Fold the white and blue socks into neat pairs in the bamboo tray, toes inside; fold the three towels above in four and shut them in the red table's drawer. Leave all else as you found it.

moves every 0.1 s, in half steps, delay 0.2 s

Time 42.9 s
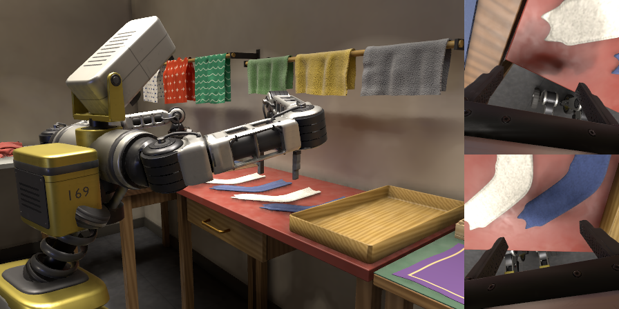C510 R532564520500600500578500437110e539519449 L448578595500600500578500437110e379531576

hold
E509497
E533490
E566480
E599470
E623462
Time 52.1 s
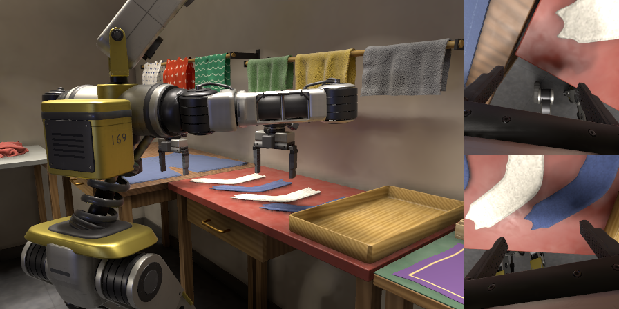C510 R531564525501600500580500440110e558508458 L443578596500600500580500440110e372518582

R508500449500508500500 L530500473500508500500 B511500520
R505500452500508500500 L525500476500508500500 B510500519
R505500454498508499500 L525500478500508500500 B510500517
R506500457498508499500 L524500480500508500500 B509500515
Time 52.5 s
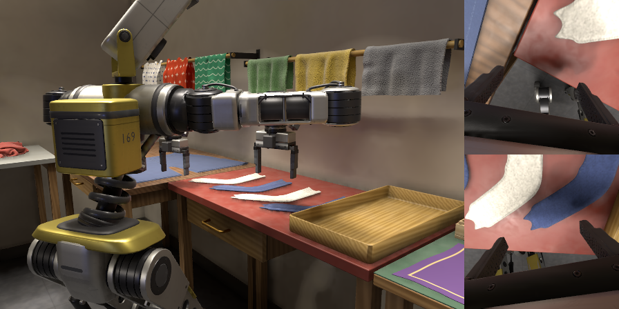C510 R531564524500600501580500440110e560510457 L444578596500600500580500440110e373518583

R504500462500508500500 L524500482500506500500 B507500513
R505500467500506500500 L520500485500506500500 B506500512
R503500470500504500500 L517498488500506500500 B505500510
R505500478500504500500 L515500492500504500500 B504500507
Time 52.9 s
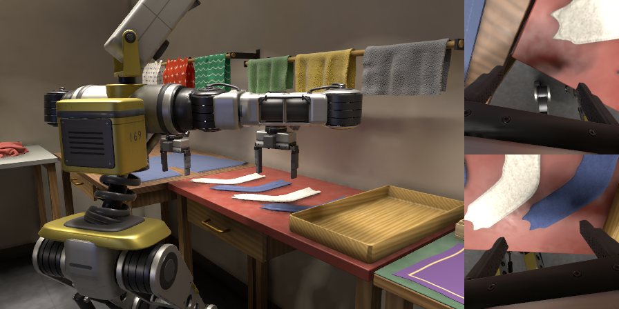C510 R532564523500600500579500439110e560511457 L445578596500600500579500439110e374518584

R505500482500504500500 L514500494500504500500 B503500505
R503500486500504500500 L512500495
R503500490 L508500497500502500500
R501500494 L505500496 B500500498
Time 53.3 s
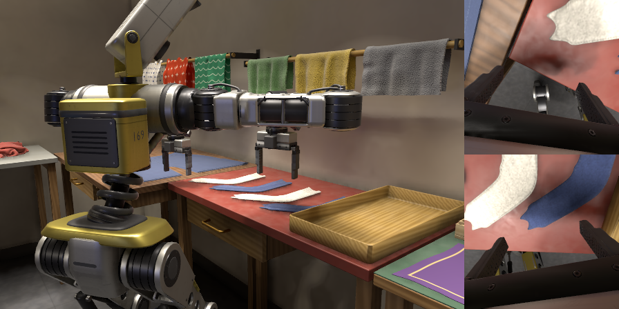C510 R532564522500600501578500438110e559511454 L447578596500600500578500438110e376519585

R498500495 L500500496 B501500497
L497500496 B502500495
R497500501 L493500496 B503500492
R495500502500498500500 L491500495500498500500 B504500490
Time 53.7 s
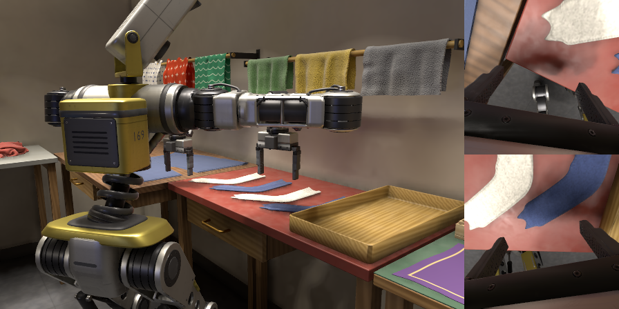C510 R532564520500600500578500437110e558511453 L448578595500600500578500437110e376519586

R493500501 L487500495 B504500489
R492500503500496500500 L483500494500496500500 B505500487
R491500505500496500500 L479500492500494500500 B505500485
R492500507499494502500 L477500492 B506500483
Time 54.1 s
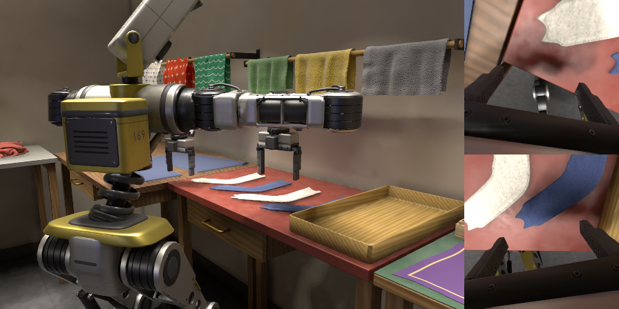C510 R533564519500600500576500435110e558511451 L449578595500600500576500436110e378519589

R490500508499494502500 L476500491498494499500 B506500482
R487500510500494500500 L471500491498494499500 B507500481
R486500512500494500500 L469500491500494500500 B507500480
R487500512500492500500 L465500490500492500500 B508500479
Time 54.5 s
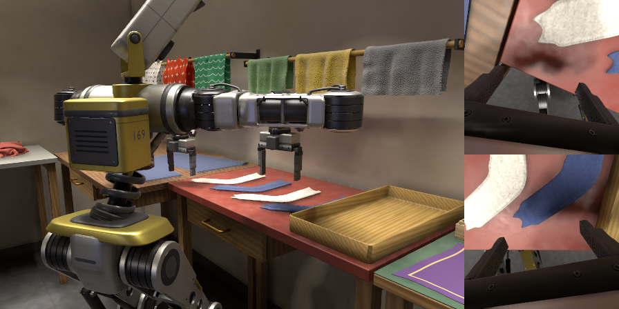C510 R533564518500600500576500435110e558511450 L451578595500600500576500435110e379519594

R487500512500492500500 L463502490499492502500 B508500477
R484500513500492500500 L463500490499492502500 B508500477
R484500516500492500500 L464500489500492500500 B508500476
R482500515500490500500 L461500489500490500500 B509500476
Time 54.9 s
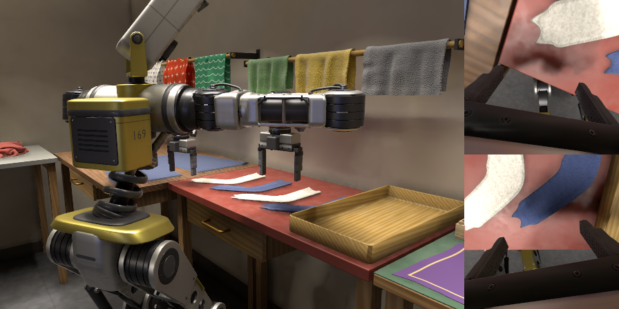C510 R534564517500600500575500434110e559510449 L452578595500600500575500434110e380519600

R483500515500490500500 L459500491500490500500e458490493 B509500475
R482500518500492500500 L457500491500490500500 B509500476
R483500518500492500500 L457500490500492500500 B508499476
R483500518500490500500 L457502489500492502500 B508499476
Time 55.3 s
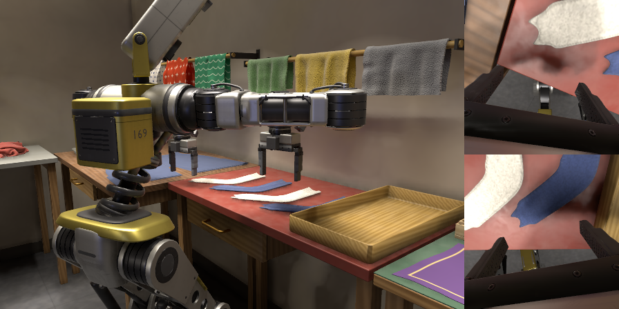C510 R533564516500600500575500434110e560509449 L452578595500600500575500434110e381517606

R486500517500490500500 L459500490500490502500 B508500476
R484500519500490500500e508490528 L459500493500490500500 B509500476
R482500519500490500500e510488531 L458500494500490500500 B508500477
R485498518500492500500 L459500491500492500500 B508500479
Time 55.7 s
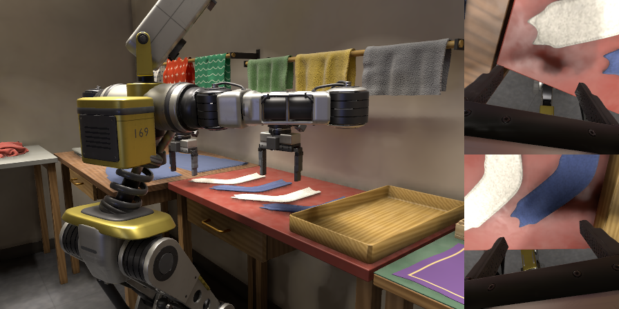C510 R533564516500600500575500434110e561508450 L452578595500600500575500434110e382517611

R485500518500492500500 L461500490500492500500 B507500480
R485500518500492500500 L463500493498492500500 B507500481
R488500517500492500500 L467500494498492500500 B506500482
R488500515500492500500 L468500494500492500500 B506500483
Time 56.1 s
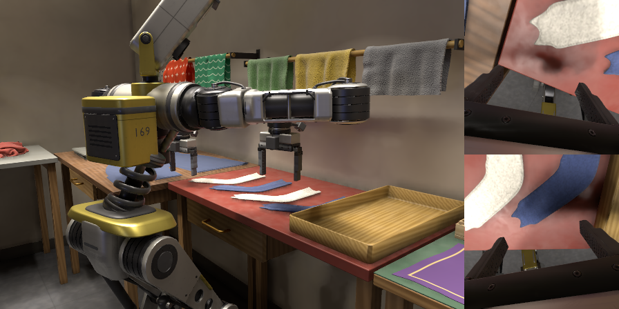C510 R533564517500600500575500434110e562507451 L452578595500600500575500434110e382516615

R488500515500492500500 L470500495500492502500 B505500485
R491500515500494500500 L472500495500494502500 B505500487
R491500513500494500500 L474500496500494500500 B504500489
R493500512500494500500 L478500496500494500500 B503500490
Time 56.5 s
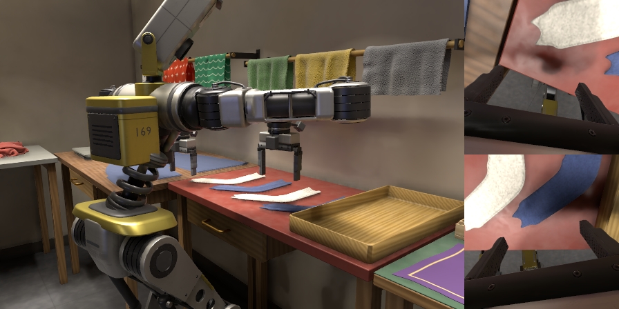C510 R533564518500600500575500434110e563507452 L451578596500600500576500435110e382516617

R493500510 L482500497500496500500 B503500492
R495500510500496502500 L484500497500496500500 B502500494
R498500508 L488500499 B501500496
R498500506502498500500 L490500500500498500500
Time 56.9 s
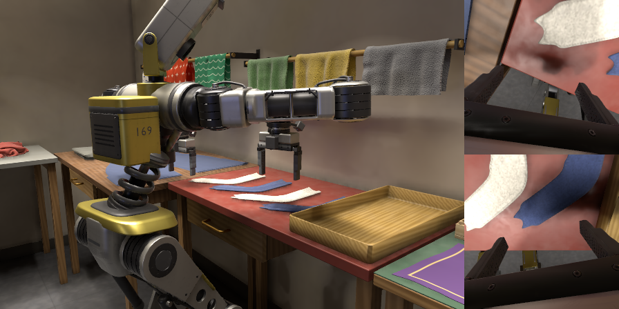C510 R533564519500600500576500435110e563506454 L450578596500600500576500435110e382516618

R498500506502498498500 L494500500500498500500
R498500506500498500500 L496500500
L496500502
R500500502
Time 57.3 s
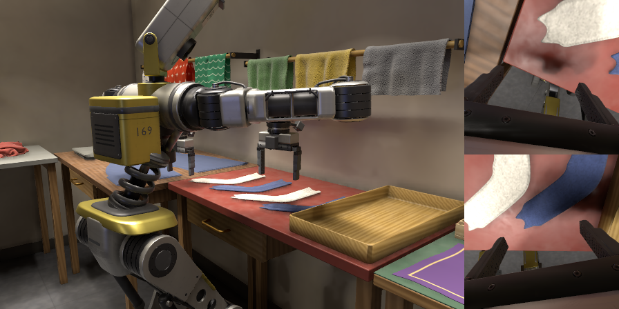C510 R533564520500600500577500436110e564506455 L449578596500600500577500436110e380515617

hold
hold
E501501
E514504
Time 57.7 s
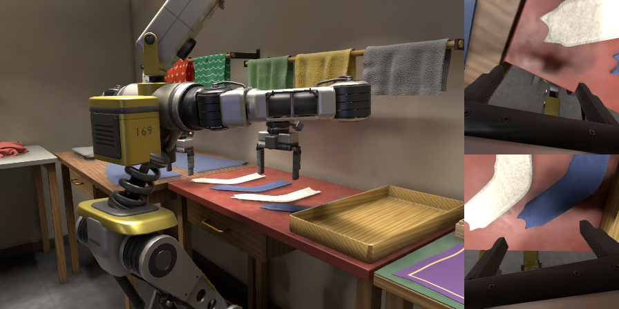C510 R533564520500600500577500436110e564506455 L448578596500600500577500436110e380515617

E541511
E575520
E606528
E623533
E624533
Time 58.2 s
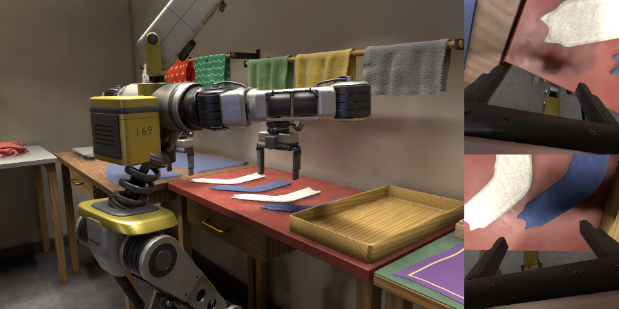C510 R533564520500600500577500436110e564506455 L448578596500600500577500436110e380515617

E606528
E573519
hold
hold
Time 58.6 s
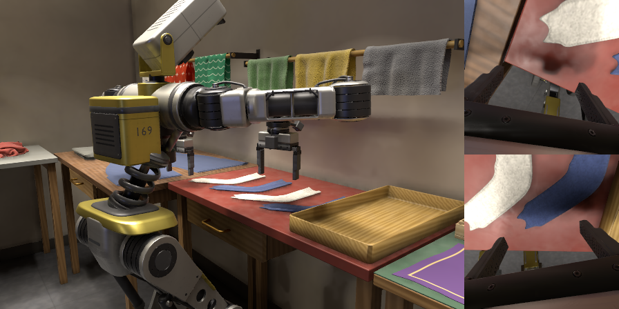C510 R533564520500600500577500436110e564506455 L448578596500600500577500436110e380515617

hold
hold
hold
hold
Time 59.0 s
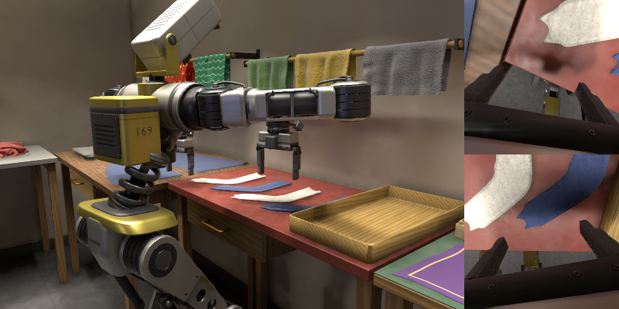C510 R533564520500600500577500436110e564506455 L448578596500600500577500436110e380515617

R498500504500502500496 L500500500500500500496
R496506528500516503500 L506502503500498500500
R492510556500530503497 L511502506500494500496
R490514569500536503500 L514504509500492500500
R489514570501538504496 L512504508500492500497
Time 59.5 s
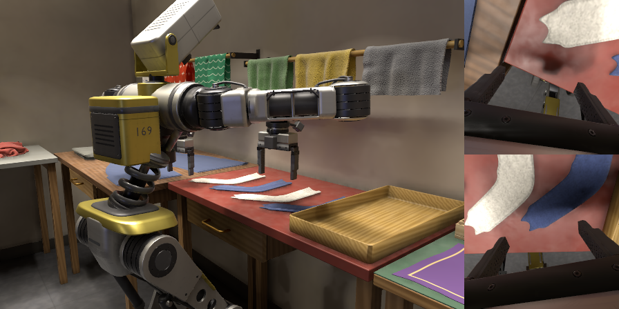C510 R532565526498600500569501428103e565506462 L450578596500600500578500438102e381516617

R490512569501538504500 L514502506500494500500
R490512569501536504496 L514502506500494500496
R490514569501536504500 L514504509500494500500
R490514569501538504497 L512504508500492500496
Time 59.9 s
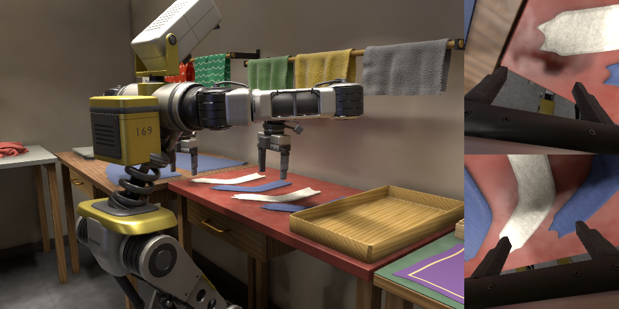C510 R530568541496600501547503412095e566508477 L453579598500600500581500442095e384516619

R489512570501538504500e490502563 L512502508500492500500
R489512570501536504496 L512502508500494500497
R491512570500536503500 L514502509500494500500
R491512570501538504496 L514502509500492500496
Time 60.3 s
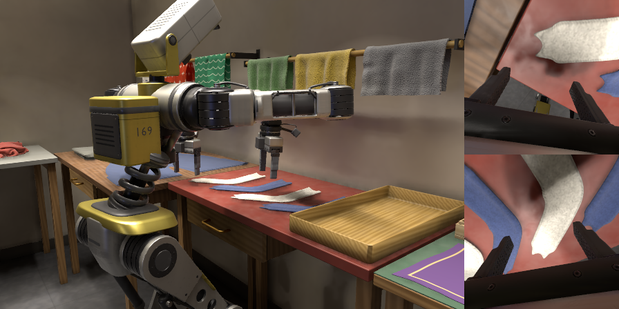C510 R527571556493600502520504402088e564509491 L455579600500600500584500446088e386517619

R490512569501538504500 L514504506500492500500
R490512569501536504496 L514504506500494500496
R490514569501536504500 L514504509501494499500
R491514570501538504497 L514502509501494499496
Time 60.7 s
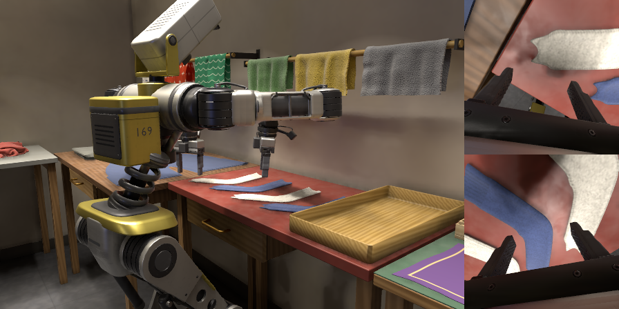C510 R525573571491599504492504400080e560511503 L458580601500600500587500451080e389518620

R490512569501538501500 L512502508500492500500
R490512569501536501496 L512502508500492500497
R491512570501536504500 L512504508500494500500
R491512570501538504496 L515504508500494500496
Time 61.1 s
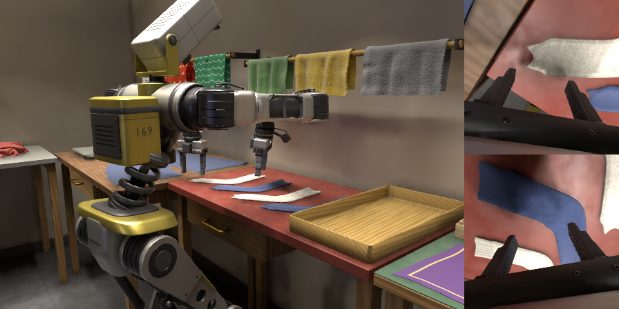C510 R523576586490599507465503406073e554514515 L461581603500600500590500456073e392518621

R490514569501538504500 L514502506500492500500
R490514569501536504497 L512502508500492500496
R491512570501536504500 L512502508499494499500
R491512570501538501496 L514504509499494499497
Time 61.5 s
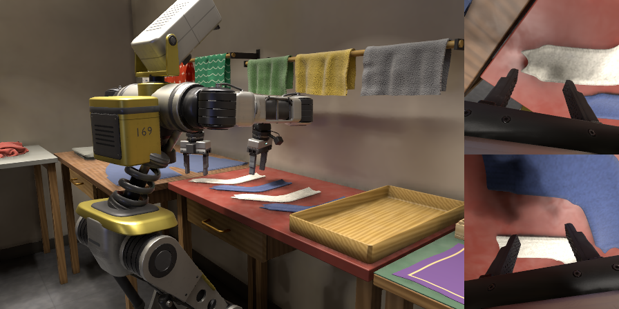C510 R521579601489599510441501420066e545517526 L464581605500600500592500461065e394519621

R491512570501538501500 L512504508500492500500
R493512566501534501500 L512502508
R495508542501522501500 L507500505500496500500
L503500500
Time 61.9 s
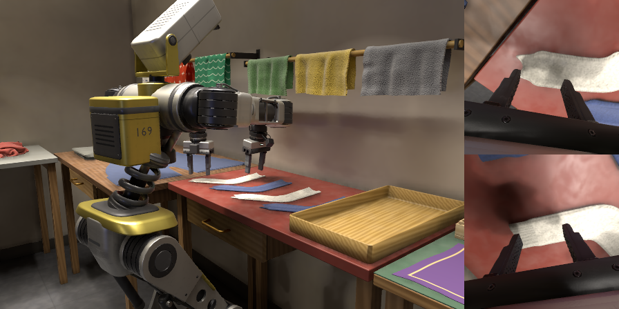C510 R519582616490599513421500439062e530519537 L467582606500600500594500465062e397519622

hold
hold
R499508499 L504508499
R496514496 L509516498
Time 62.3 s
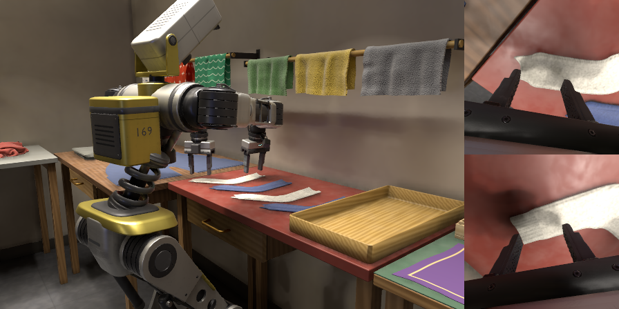C510 R519582618490599514419500442062e528519538 L467582606500600500594500466062e397519622

R495520494 L510522496
R495518494 L507520496
R496514496 L506514497
R499510499 L503510500
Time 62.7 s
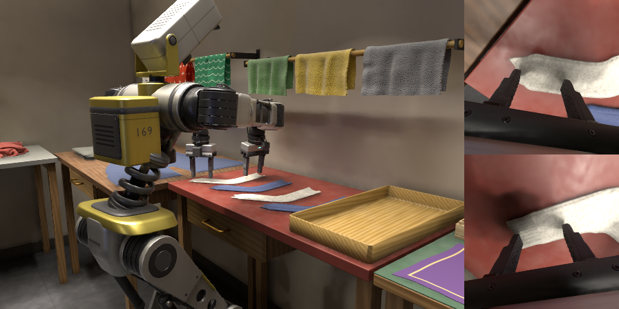C510 R518586617490599514419500441062e529521538 L469586606500600499594500466062e399521622

R500508500 L500508500
R499508501 L499508501
R500508500 L500508500
R500508500 L500508500
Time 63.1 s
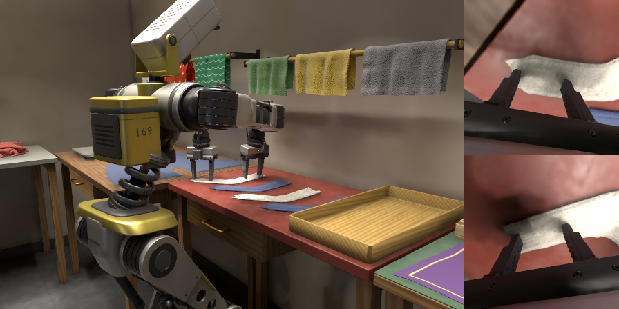C510 R518587616490599514419500441062e528522538 L469588606500600499594500466062e399522622

hold
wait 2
R500504500 L500502500
R500506500500500500494 L500506500500500500493
R499506499 L501506499
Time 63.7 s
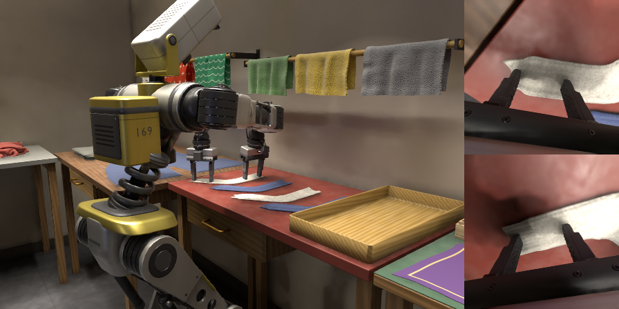C510 R518588616490598514419500441062e528522538 L469589606500600500594500466062e400522622

R497506497500500500494 L504504499500500500494
R494506497 L504504499
R494506497499500501494 L506504497500500500494
R496506496 L506504497
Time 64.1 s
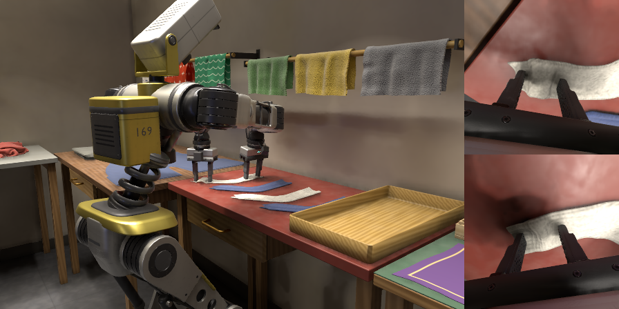C510 R517588616490598514419500441050e529522537 L470589606500600500594500466049e400523622

R496506496500500500493 L506504497500500500494
R495506494 L506504497
R495506494499500501494 L506504497499500501493
R496506496 L506504497
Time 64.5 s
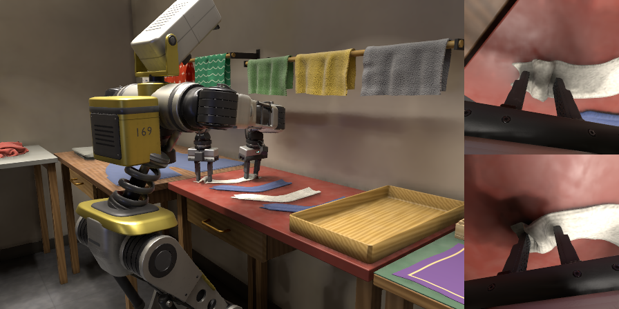C510 R516588615490598515419500442037e530522537 L471589605500600500594500466038e401523622

R496506496500500500494 L506504497500500500494
R493506495 L506504497
R494506497499500499493 L506504497500500500494
R496506496 L506504497
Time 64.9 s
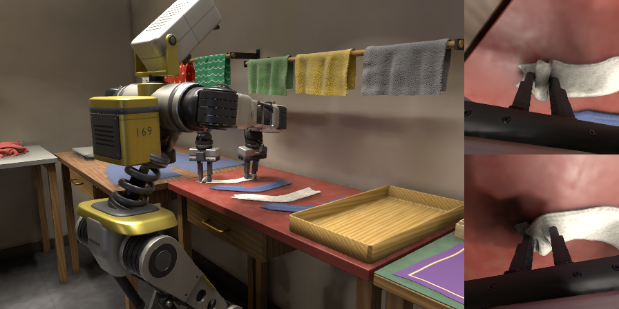C510 R515588615490598515419500442025e531522536 L472589605500600500594500466025e403523622

R496506496499500501494 L506504497499500501494
R496506496 L506504497
R496506496499500501496 L504504496500502500495e507492502
R495506494 L504504496e507492502
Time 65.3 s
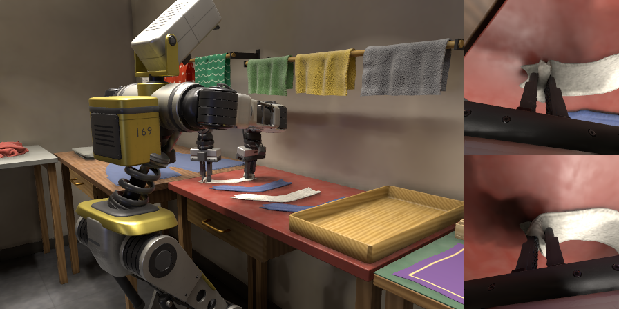C510 R514588614490598514419500442012e531522536 L473589604500600500594500466013e404523622

R496506496500500500495 L504504496500500500495e506500500
R496506496 L504504499
R496506496 L504504499
hold
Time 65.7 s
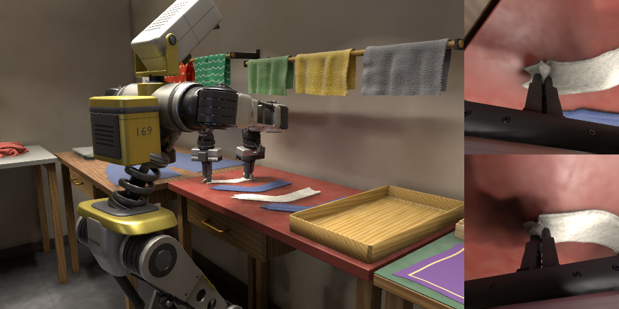C510 R514588613490598515419500442004e531522536 L474589604501600500594500466003e405522622

hold
L501504499
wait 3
R499492499 L501490499
R499478499 L501476499
R500468500 L500466500
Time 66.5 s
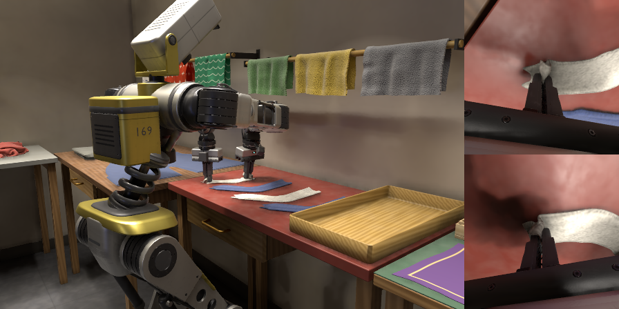C510 R513588613490598514419500442004e532522535 L475589604500600500594500466003e406522622

R501464499 L500462497
R507458490 L507458490
R515452481 L513450482
R517446477 L517448477
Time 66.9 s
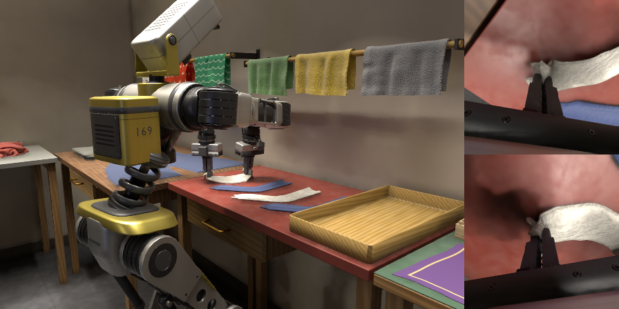C510 R513583613490598514419500441004e533519535 L475583603501600500594500466003e405520623

R518450472 L520452474
R527470462 L528470463
R539490451 L536488451
R542500442 L542498445
